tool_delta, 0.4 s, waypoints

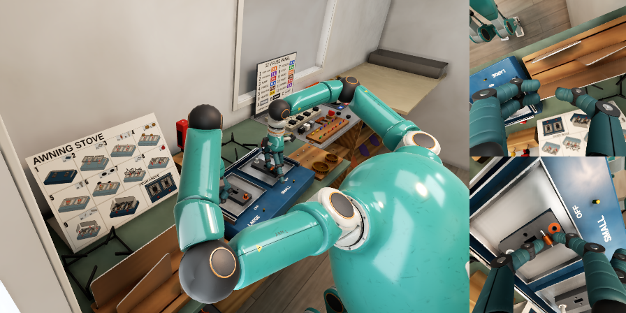R 167 658 933, 0 100 1, 39 1 -92, 58, tips 0 -15 145, 12 16 146, -12 104 128. L -47 528 572, 0 100 0, -90 0 -43, 20, tips 0 19 129, 12 -18 131, -12 -18 131. Base. Camera 752, 3 55 83, 100 -5 0

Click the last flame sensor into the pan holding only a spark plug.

R500500492500500500504t500498501i500504501m500501499 L500500500500500500501t500500500i500500500m500500500 B500500500
